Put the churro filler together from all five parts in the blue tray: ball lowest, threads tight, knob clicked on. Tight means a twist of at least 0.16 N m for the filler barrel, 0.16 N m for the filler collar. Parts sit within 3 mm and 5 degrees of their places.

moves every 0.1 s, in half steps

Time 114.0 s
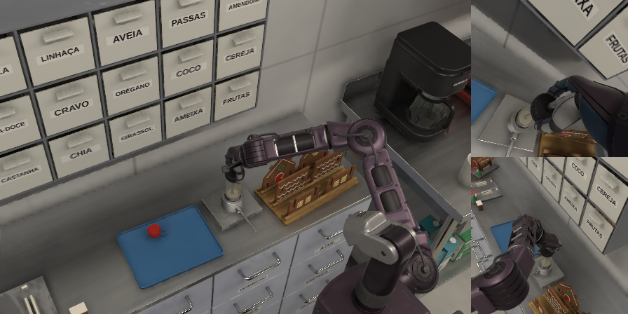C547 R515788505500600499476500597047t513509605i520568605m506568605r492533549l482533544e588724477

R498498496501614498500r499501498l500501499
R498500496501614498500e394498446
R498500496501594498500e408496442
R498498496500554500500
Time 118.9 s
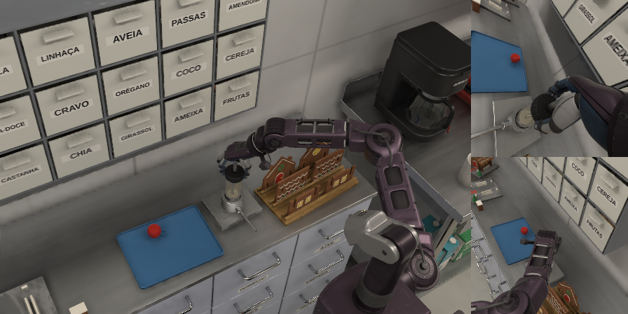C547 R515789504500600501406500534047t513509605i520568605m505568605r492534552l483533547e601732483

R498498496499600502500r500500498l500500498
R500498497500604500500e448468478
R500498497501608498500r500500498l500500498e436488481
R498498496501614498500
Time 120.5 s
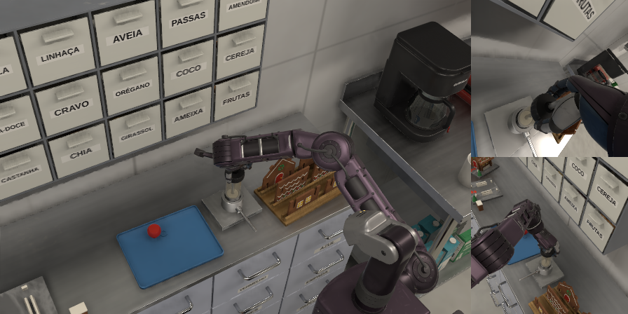C547 R515789505500600500543500590049t513509605i521570605m504570605r492535547l482535543e568722466

R498500496498444499500t499495500i500504500m500504500
R498500496500416500500t499492500i499507500m500508500r500500503l500498502
R500498497500400500500t500495500i499507500m501507500r500499503l501497503e591500547
R503498497500396500500i500503500m501503500r500499506l500499504
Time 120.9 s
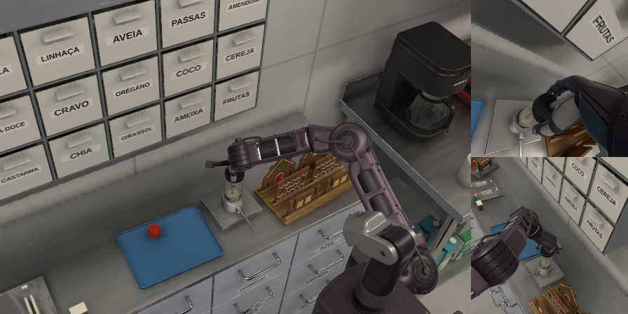C547 R514789504500600500494500600063t512502605i520577605m504577606r492534549l482534544e579720472

R501498498500396500500m501499500l500499503
R500500497500396500500t500501500i500498500l500500502
R500498497500394500500r500500502
R501498498499396502500r500500502l501500501
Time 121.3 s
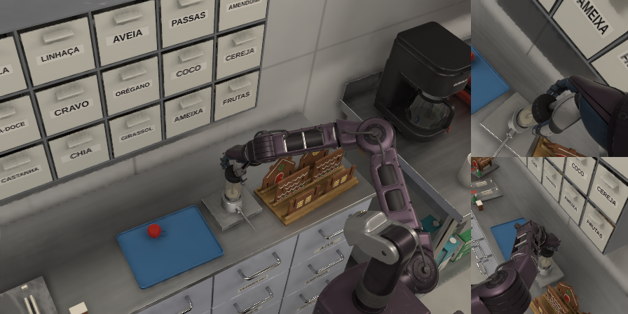C547 R515789504501600500431501572062t513502605i520576605m505577606r492533553l482533547e595725479

R500500500499400502500l500500501e545554527
R500500500500406503500l500500501
R498500499500404500500l500500501
R500500500500402500500r500500501l500500501
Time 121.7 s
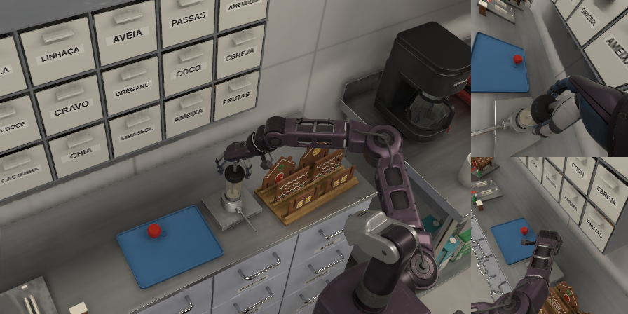C547 R515789504500600500401500514061t513502605i520576605m505576606r492533555l482533548e601737484

R501500498500398500500l501500501e455564507
R500500497500396500500l501500501
R498498496499422502500
R498500493499460502500l500500501
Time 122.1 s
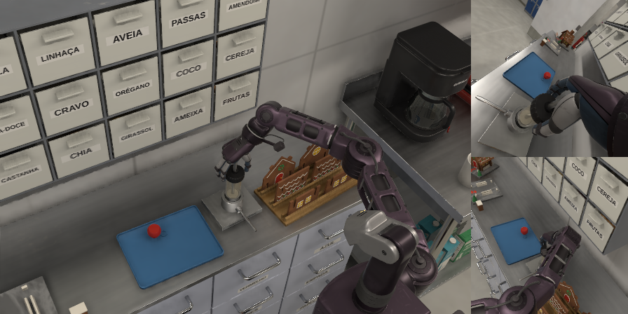C547 R515789504500600499413499452061t513502605i520576605m505576606r492533556l482533550e590748484

hold
hold
hold
hold
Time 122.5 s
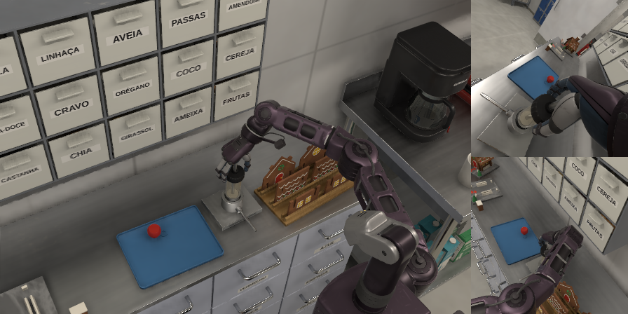C547 R515789504499600499415499447061t513502605i520576605m505576606r492533556l482533550e589748484

hold
R498498499
hold
R498500499
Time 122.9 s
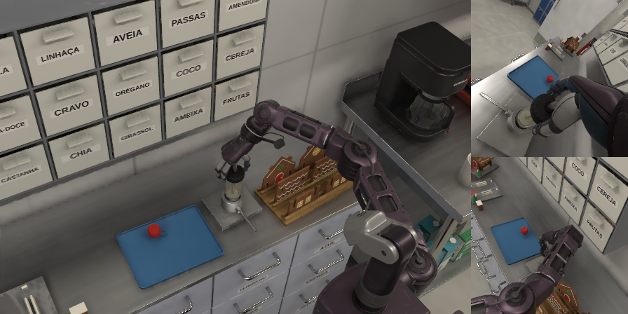C547 R515789504500600499415499447061t513502605i520576605m505576606r492533556l482533550e589748484

R498500499
hold
hold
Rt500504500i500495500m500495500
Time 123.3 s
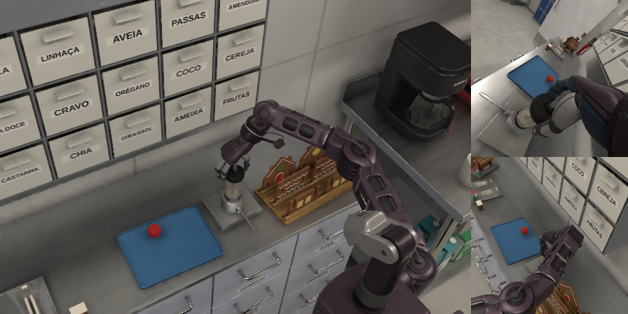C547 R514789505500600499415499447061t513502605i520576605m505576606r492533556l482533550e588748484

R500498497501502498500
R500498497501504498500t500504500i500495500
R500498497502506501500t500504500i500495500m500495500
R501500496502510501500t500504500i500495500m500495500
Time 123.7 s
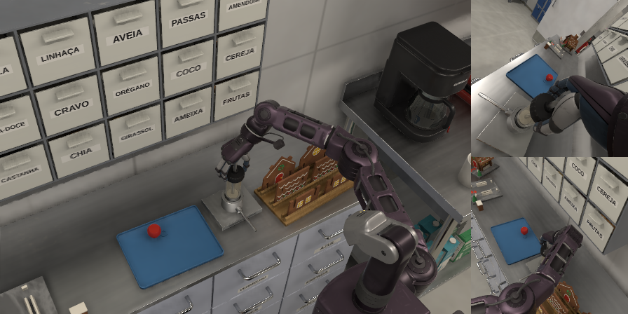C547 R515789505500600500413500450051t513506605i520570605m505570606r492533556l482533550e589748484

R501498496500518500500t500499500i500495500m500495500e520488504
R500498497500534500500t500504500i500498500m500498499
R500498497500554500500t502517498i499493499m500493498r500500498l500500498
R500500497500578500500t503529495i499488498m500488496
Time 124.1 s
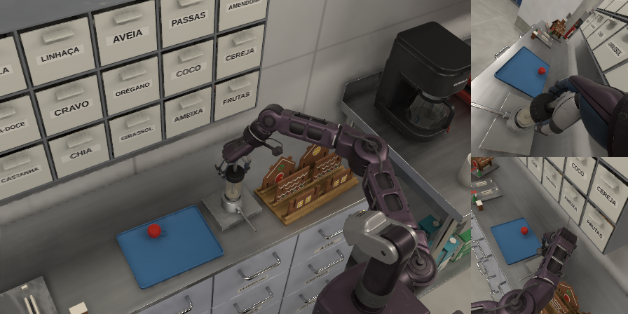C547 R515789505500600500403500476048t512508604i520568605m505568605r492533555l482533549e595745485

R501498496500594500500t503532494i499486498m500487497r500500497l501500498e546438494
R499498494502602501500t503532493i499483497m500484496l501501498
R498498493500600503500t504531493r500500498
R498498493499598502500i498483497r500500498l500500498e479432475
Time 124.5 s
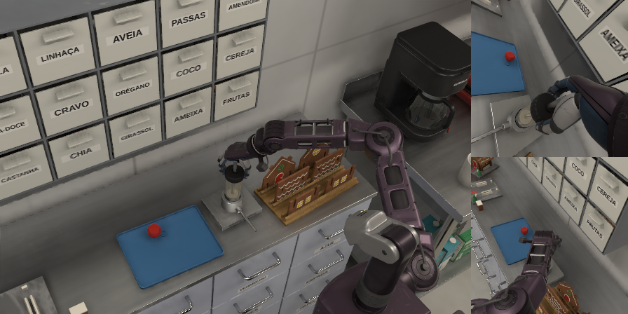C547 R515789505500600500409500542046t510509604i521568605m506568605r492533552l483534547e601732483

R498498496500600500500r500500498l500500498
R497498495500604500500e448474481
R497498495503608500500t507531493m499484496r500500498l500500498
R497498495502612501500
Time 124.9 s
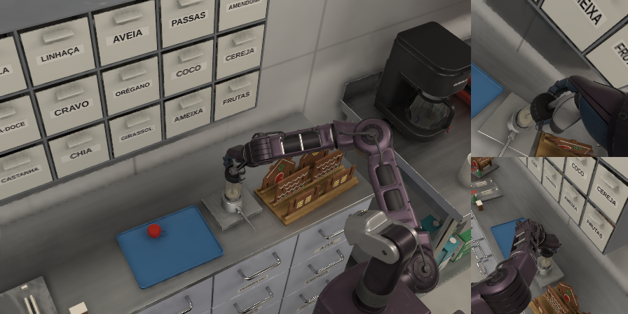C547 R515789505500600500458500591046t511509605i520568605m505568605r492533550l482533545e592725478

R495498496501612498500e407490465
R495500496501612498500r500501498l500501499
R495500496501612498500e394500446
R495500496501594498500e403496441
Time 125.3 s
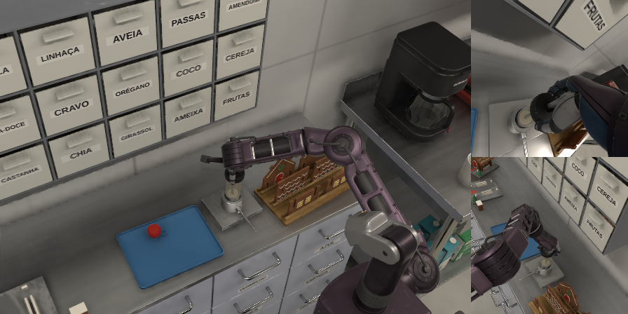C547 R515789505500600500532500595046t512509605i520568605m504567605r492534548l482534544e574724471

R494498495501554498500
hold
hold
Rt507532492r500501499l500501499
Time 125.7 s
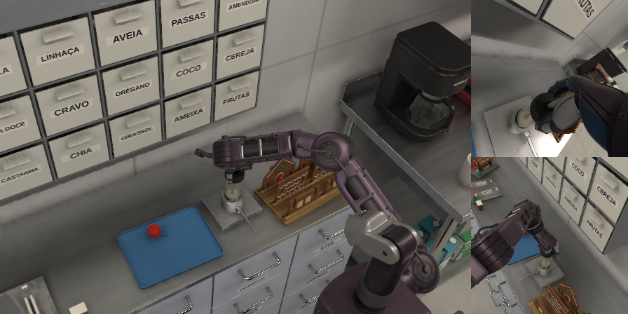C547 R515789505500600500546500589046t512509605i520568605m504567605r492534548l482534544e567723466

R497500497
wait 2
Rt505532492i498482497r499501499
Rt504529494i498484498m501487497
Rt502513499i499493500m500494499r500501500
R493498496500498500500t500499500i500501500m500501500r501499501
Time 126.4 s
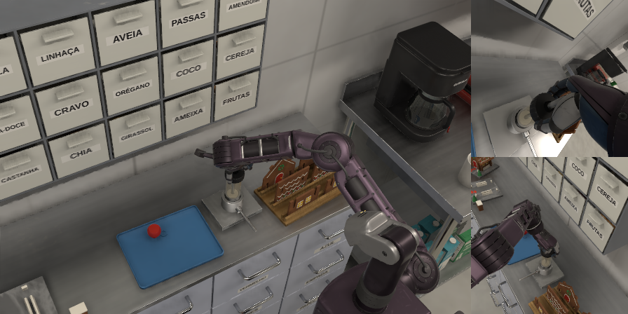C547 R515789505500600500546500589047t513508605i520568605m504567605r491536547l482535543e567723466

R493498496500490500500t500497500i500503500m500503500
R494498495500480500500t501496500i501504500m500504500r500499500
R495500496498448499500t501492500i500509500m501508500r500500502l500499501
R498500496498412499500t500494500i500507500m501508500r500499503l500498504
